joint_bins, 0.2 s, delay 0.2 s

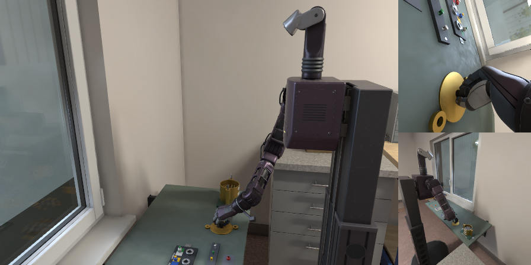R joints 14 30 -79 86 -35 -57 68, 357 -109 18, 25 -35 -90, 90 42 9, 16, tips 12 25 104, 18 53 105, 4 54 106, -11 47 103, -23 49 91. Torso joints 788. Base. Camera 192 1006 776, 22 -93 -28, -98 -22 -2

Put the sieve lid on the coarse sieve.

128 131 129 137 131 124 124 2 128 128 128 128 128 128 128 128 128 128 128 128 128 128 128 128 128 128 128
